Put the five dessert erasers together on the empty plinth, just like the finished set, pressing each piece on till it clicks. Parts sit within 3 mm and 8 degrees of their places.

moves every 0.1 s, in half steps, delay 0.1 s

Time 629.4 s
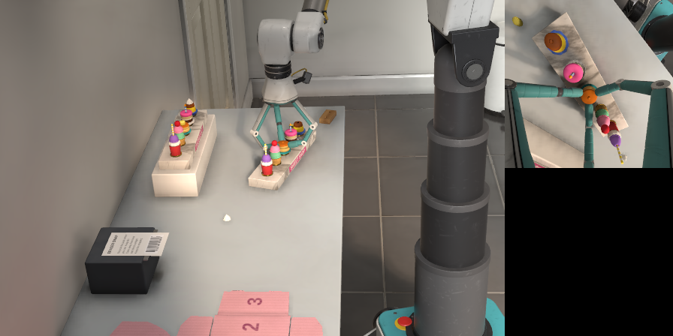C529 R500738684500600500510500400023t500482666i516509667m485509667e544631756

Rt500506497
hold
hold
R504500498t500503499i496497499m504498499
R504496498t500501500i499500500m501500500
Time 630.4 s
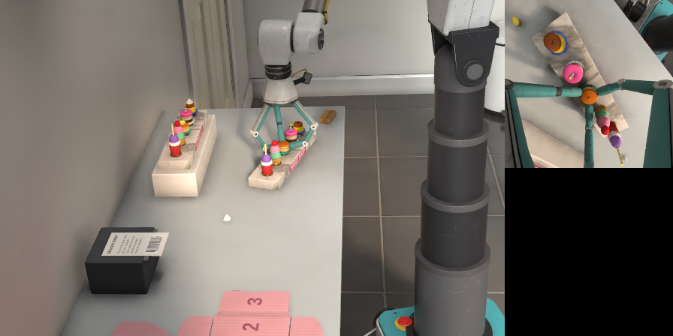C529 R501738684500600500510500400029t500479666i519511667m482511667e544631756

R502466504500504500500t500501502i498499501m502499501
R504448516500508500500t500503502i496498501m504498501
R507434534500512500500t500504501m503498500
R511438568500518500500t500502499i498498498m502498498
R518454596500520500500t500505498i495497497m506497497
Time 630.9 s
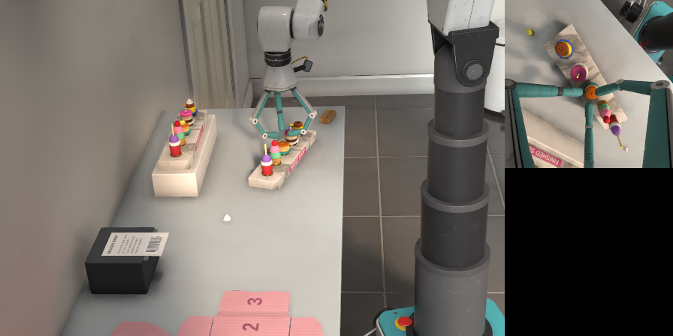C529 R501729688500600500504500400023t500482667i515509667m485509667e546623760

R522482616500522500500t500501500i500499500m500500501
R522504626500522500500m499501501
R522526626500522500500
R522542622500522500500
R520552608500520500500i500501500
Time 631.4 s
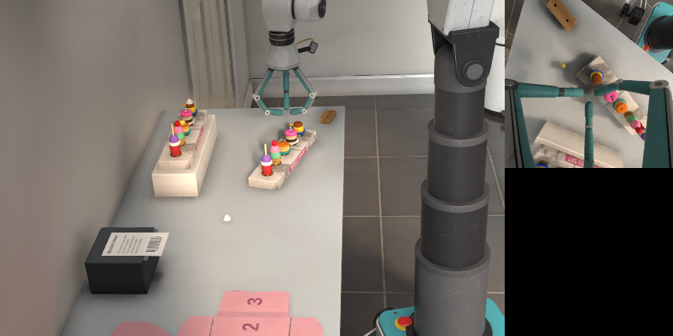C529 R505729710500600500490500400021t500483667i515508667m486509667e554608767

R518556592500518500500
R513550566502514500500
R509542542502510500500
R506526520
hold
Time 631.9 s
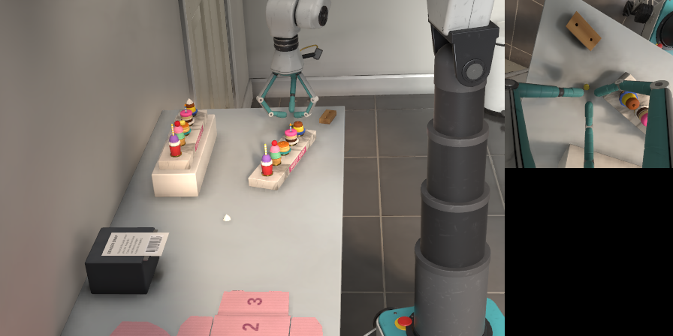C529 R508739725500600500480500402021t500483667i515509667m485509667e557603769

R502504500
hold
hold
hold
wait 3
R502514500
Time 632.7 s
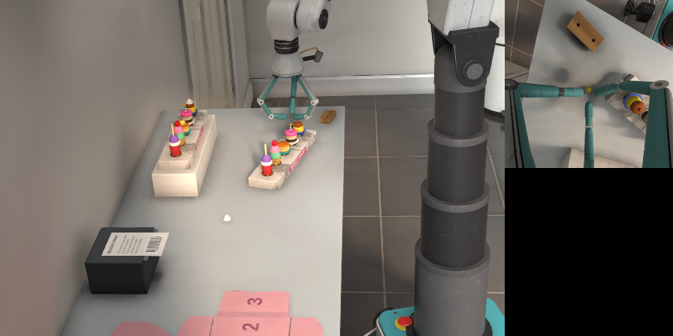C529 R508741726500600500479500402021t500483667i515509667m485509667e557604769

R502528500
R502536500
R502532500t500502500i498499500m502499500
R502524498t500504500i496497500m504497500
R502516498t500505500
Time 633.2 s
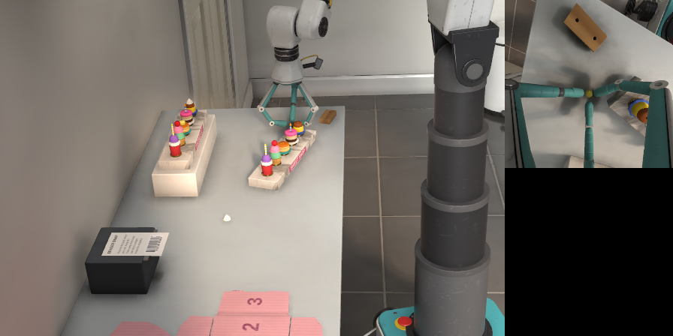C529 R508746726500600500479500402019t500484667i514508667m486508667e557608768

R502510498t500504500i496498500m504498500
Rt500504500i496498500m504498500
R502500498t500504500i496498500m504498500
Rt500501499i499499499m501499499
Rt500501498i498499498m502499498
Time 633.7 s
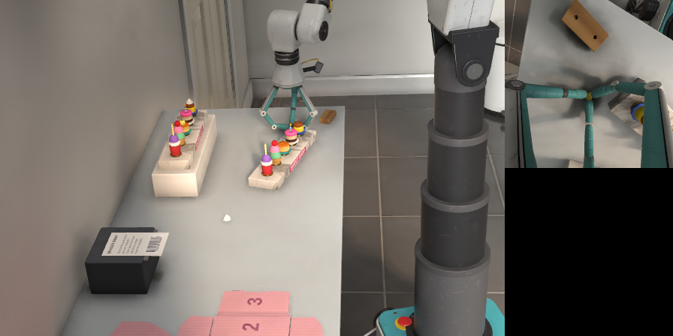C529 R508748726500600500479500402009t500490668i510506668m491505668e556610768

hold
R502492498
R502478498
R502456494500506500500
R500430486500514500500
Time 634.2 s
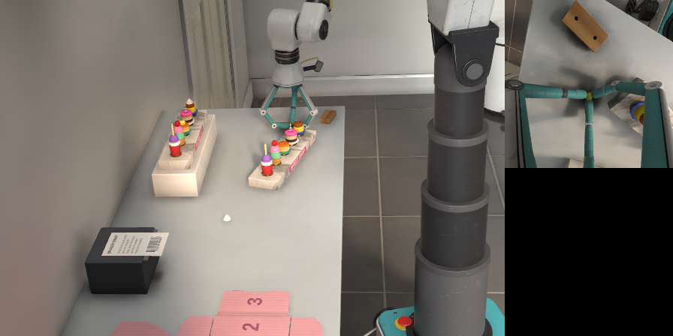C529 R508746726500600500479500402009t500489666i510506667m491506667e557608768

R495414466500524500500
R493410438500534500500
R488418410500542500500
R484428390500546500500
R484442378500548500500
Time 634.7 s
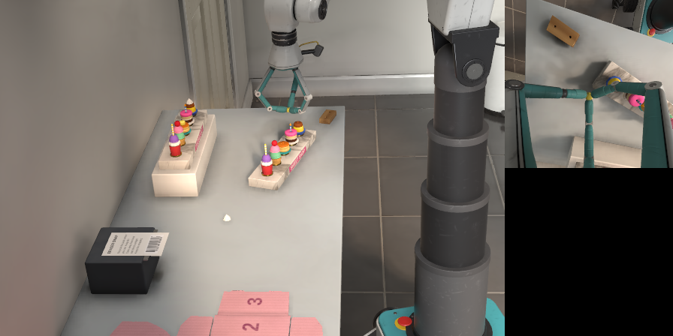C529 R506731716500600500460500408009t500489666i510506667m491506667e557603769

R481452372500548500500e464564477
R484462374500548500500
R484470380500544500500
R486478396500538500500
R488486418500530500500
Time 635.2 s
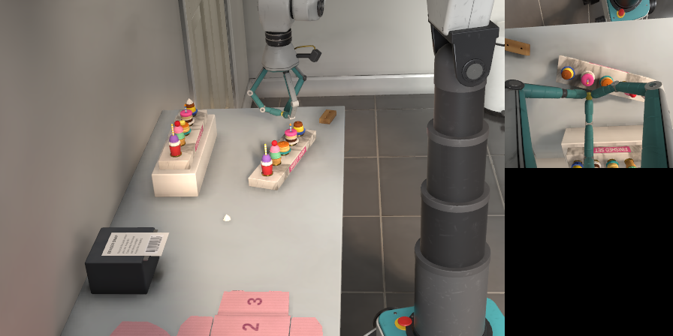C529 R502723692500600500433500426009t500489666i510506667m491506667e550616764

R493490444500520500500
hold
hold
hold
hold
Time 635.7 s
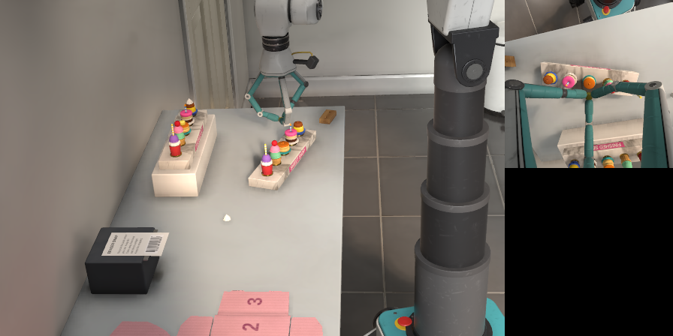C529 R501722684500600500425500434009t500489666i510506667m491506667e545625759

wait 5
R502516498
R504536496
R504556496t500501500m502498499
R504566498
R502558498500500502500
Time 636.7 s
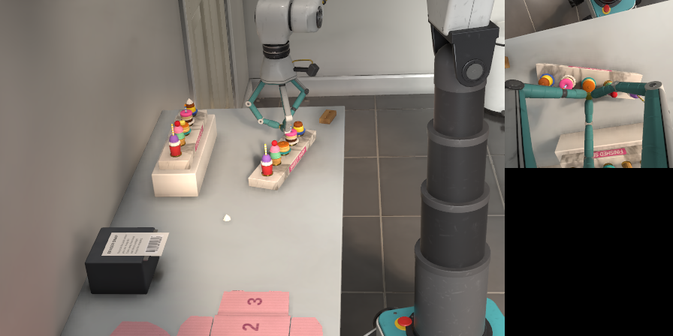C529 R501728683501600500425500434009t500489667i509506667m491505667e545627758

R502544498
R502528498
R502518500
hold
R502502498
